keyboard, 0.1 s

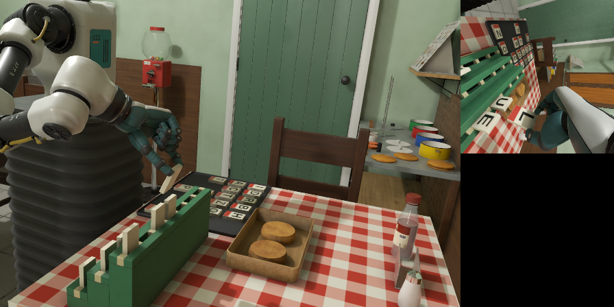R -91 251 728, 66 72 -19, 28 0 96, 19, tips 17 22 124, 15 67 125, 7 45 63, -10 43 56, -22 42 51. Base. Camera 498, 2 29 96, 100 -7 0

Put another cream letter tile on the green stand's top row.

> a15 f5 s12 k1 l2 x15
